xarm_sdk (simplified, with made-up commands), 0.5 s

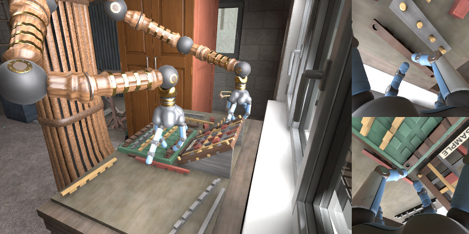R 572 -200 102, 1 3 -100, 99 -16 0, 28, tips 0 -24 179, 145 0 158, 0 24 179, -145 0 158. L 808 263 65, 0 0 -100, -95 30 0, 16, tips 0 18 179, 146 0 158, 0 -18 178, -146 0 158. Base. Camera 845 -893 531, -31 87 -38, 94 33 -1
right.set_servo_cartesian([572.4, -200.1, 101.7, 179.9, -1.8, 81.1])
right.set_gripper_position(121)
right.move_thumb(0.0, -23.8, 178.7)
right.move_index(144.7, 0.0, 158.4)
right.move_middle(0.1, 23.7, 179.0)
right.move_ring(-144.5, -0.2, 158.5)
left.set_servo_cartesian([807.9, 262.7, 64.7, -179.9, 0.1, -107.7])
left.set_gripper_position(69)
left.move_thumb(0.0, 17.8, 178.9)
left.move_index(145.9, 0.1, 157.6)
left.move_middle(-0.1, -17.7, 178.4)
left.move_ring(-145.5, 0.1, 158.1)
base.move(0.0, 0.0, 0.0)

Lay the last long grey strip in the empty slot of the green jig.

right.set_servo_cartesian([578.7, -321.5, 101.6, 180.0, -1.0, 77.9])
right.move_thumb(0.0, -23.4, 178.7)
right.move_index(145.1, 0.0, 158.1)
right.move_middle(0.1, 23.5, 179.0)
right.move_ring(-145.0, -0.3, 157.9)
left.set_servo_cartesian([808.1, 262.7, 64.9, -179.9, 0.0, -107.7])
left.move_index(145.8, 0.1, 157.6)
left.move_middle(-0.1, -17.2, 178.9)
left.move_ring(-145.8, 0.0, 157.9)
